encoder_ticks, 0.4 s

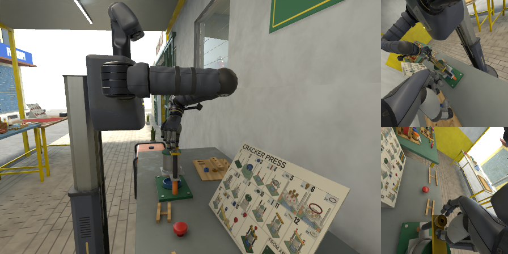R joints 91 5 -104 119 -67 100 51, 258 -51 235, -1 1 -100, -46 -89 0, 40, tips 15 19 124, 24 74 126, 6 74 125, -10 40 66, -21 39 59. L joints 118 97 -110 124 128 -90 -77, 291 334 332, 0 0 -100, 30 95 0, 20, tips 16 -22 107, 17 -72 108, 6 -43 74, -10 -40 66, -21 -39 60. Torso joints 849. Base. Camera 162 -871 466, 20 97 -17, 98 -20 1
3083,2109,864,3407,1285,3190,2632,40,15,19,124,24,74,126,6,74,125,-10,40,66,-21,39,59,3388,3150,795,3461,3502,1023,1176,20,16,-22,107,17,-72,108,6,-43,74,-10,-40,66,-21,-39,60,849,0,0,2048

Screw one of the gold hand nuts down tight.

3085,2034,846,3515,1106,3301,2357,25,15,26,124,24,65,126,6,66,125,-10,40,66,-21,39,59,3385,3148,792,3460,3500,1028,1173,20,17,-22,106,16,-72,108,6,-43,75,-10,-40,66,-21,-39,59,851,0,0,2048
